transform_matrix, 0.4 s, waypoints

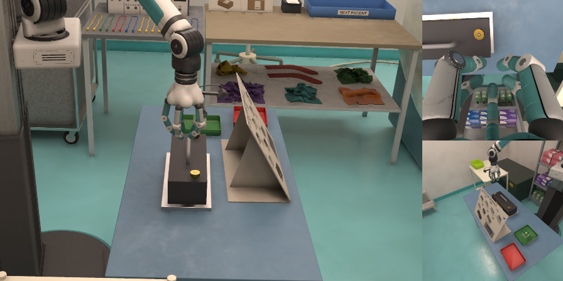R 447 -493 1081, 0 1 -100, -91 -41 0, 35, tips 0 -29 146, 23 -7 146, 14 19 146, -14 19 146, -23 -8 146. Base. Camera 221 -1952 1802, 18 87 -45, 98 -18 4
matrix: 0.408 -0.913 -0.004 0.447 -0.913 -0.408 0.006 -0.493 -0.007 0.001 -1.000 1.081; gripper: 0.035; thumb: 0.000 -0.029 0.146; index: 0.023 -0.007 0.146; middle: 0.014 0.019 0.146; ring: -0.014 0.019 0.146; little: -0.023 -0.008 0.146
base: 0.000 0.000 0.000

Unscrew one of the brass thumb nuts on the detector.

matrix: 0.168 -0.986 -0.003 0.470 -0.986 -0.168 0.003 -0.499 -0.003 0.002 -1.000 1.081; gripper: 0.039; thumb: 0.000 -0.028 0.147; index: 0.027 -0.008 0.146; middle: 0.016 0.023 0.146; ring: -0.016 0.023 0.146; little: -0.027 -0.008 0.146
